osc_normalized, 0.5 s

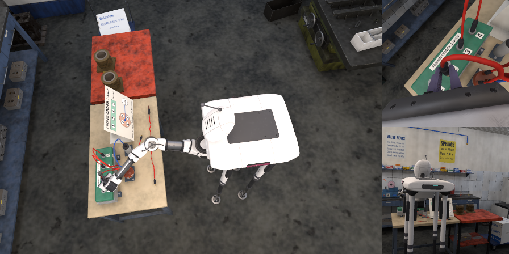R 969 77 232, 48 -43 -76, -65 -76 1, 18. Base. Camera 352 579 2018, -2 -42 -91, -99 12 -3

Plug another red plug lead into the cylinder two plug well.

[0.188, -0.166, -0.180, -0.026, -0.022, 0.026, 1.00, 0.000, 0.000, 0.000]
